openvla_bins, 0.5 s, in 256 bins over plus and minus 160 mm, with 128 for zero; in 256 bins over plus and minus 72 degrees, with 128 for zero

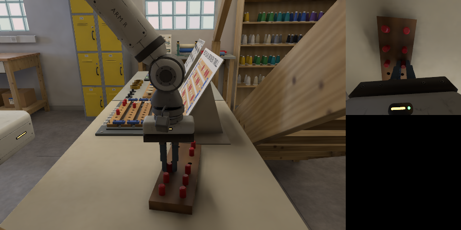R -8 121 562, 1 94 35, -100 1 2, 13. Camera 348, -1 -94 -35

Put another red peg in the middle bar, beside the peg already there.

123 96 127 128 128 128 1
